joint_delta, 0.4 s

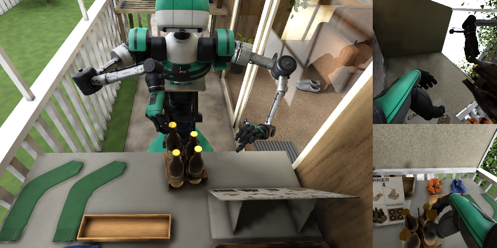R joints 91 42 -63 122 53 -91 108, 516 -47 286, 23 48 -84, 90 -44 -1, 21, tips 16 29 124, 24 65 125, 6 64 125, -10 43 56, -22 42 51. L joints 79 75 -99 100 56 57 15, 548 212 218, 69 -70 -16, -2 20 -98, 57, tips 15 -10 124, 21 -83 126, 4 -83 125, -13 -83 122, -28 -85 109. Torso joints 223. Base. Camera 1022 -22 865, -67 4 -74, 3 100 3

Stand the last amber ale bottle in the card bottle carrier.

R495503499504495503502485t504522493i498489497m500490496r500499500l500500500 L500501500501500500500501t500500500i500500500m500500500r500500500l500500500 B500500500
